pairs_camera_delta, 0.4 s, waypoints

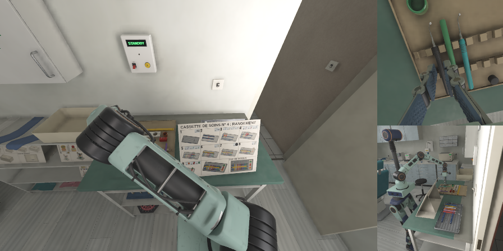R -333 153 745, 1 73 69, 100 -3 2, 16. Base. Camera 682, 0 -73 -69

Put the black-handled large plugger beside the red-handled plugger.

position x=-1 y=+16 z=+15 | base forward=+0 left=+0 turn_left=+0.0
